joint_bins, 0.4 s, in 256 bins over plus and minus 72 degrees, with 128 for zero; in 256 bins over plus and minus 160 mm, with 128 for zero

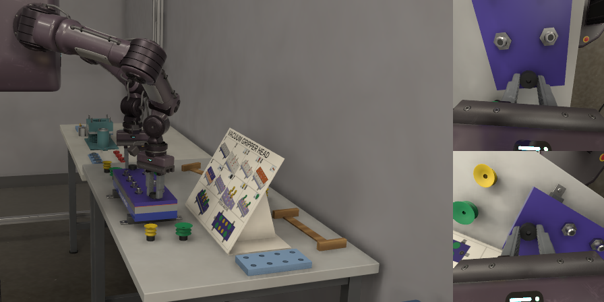R joints 76 42 -111 103 -62 -16 -64, 394 -174 102, -1 0 -100, -55 83 0, 27. L joints 67 41 -99 102 -69 -22 48, 395 158 103, 0 0 -100, -98 18 0, 29. Torso joints 930. Base. Camera -5 -1804 640, 35 91 -23, 94 -35 4

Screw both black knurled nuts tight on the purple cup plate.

119 131 140 127 123 124 209 42 139 125 114 128 134 135 49 48 128 128 128 128
